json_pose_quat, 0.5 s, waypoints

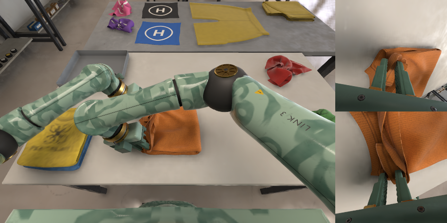R 333 84 38, 1 -39 -92, 0 -92 39, 16. L 483 87 39, 0 -56 -83, 1 -83 56, 16. Base. Head 0 56. Camera 157 0 512, 56 0 -83, 0 -100 0
{"right": {"position": [0.333, 0.084, 0.038], "rotation": [0.201, 0.980, 0.001, 0.003], "gripper": 0.016}, "left": {"position": [0.483, 0.087, 0.039], "rotation": [0.296, 0.955, 0.005, -0.002], "gripper": 0.016}, "base": [0.000, 0.000, 0.000], "head": [-0.001, 0.978]}

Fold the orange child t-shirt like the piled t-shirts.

{"right": {"position": [0.334, 0.090, 0.052], "rotation": [0.175, 0.985, 0.001, 0.005], "gripper": 0.022}, "left": {"position": [0.483, 0.095, 0.053], "rotation": [0.262, 0.965, 0.005, 0.000], "gripper": 0.023}, "head": [-0.001, 0.979]}
